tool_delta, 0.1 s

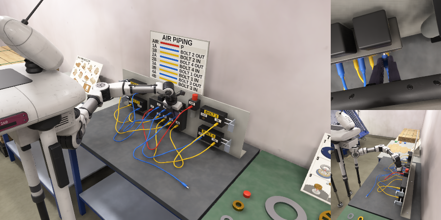R 92 707 1302, 26 92 30, 75 0 -66, 11. Base. Camera 1705, 2 46 89, 100 -4 0

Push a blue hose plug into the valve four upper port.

R511500505500502500489 B500500500
